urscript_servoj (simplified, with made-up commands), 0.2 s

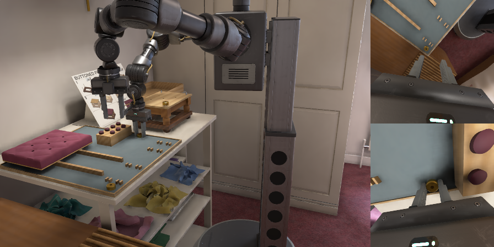R joints 90 -6 -129 80 -51 7 -79, 504 -15 22, 0 0 -100, 97 -23 0, 29. L joints 126 57 -126 121 -76 14 72, 429 401 255, 0 -1 -100, -98 -22 0, 41. Torso joints 783. Base. Camera -19 1352 575, 21 -92 -33, -98 -21 -3
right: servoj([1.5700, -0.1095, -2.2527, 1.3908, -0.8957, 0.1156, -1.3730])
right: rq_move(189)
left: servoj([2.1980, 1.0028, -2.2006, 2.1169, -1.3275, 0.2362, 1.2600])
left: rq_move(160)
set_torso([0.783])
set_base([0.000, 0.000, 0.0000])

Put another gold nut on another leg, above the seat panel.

right: servoj([1.6001, -0.0996, -2.2340, 1.4241, -0.9116, 0.1222, -1.3586])
right: rq_move(212)
left: servoj([2.1989, 1.0034, -2.2004, 2.1190, -1.3279, 0.2360, 1.2615])
set_base([0.000, 0.000, -0.0001])
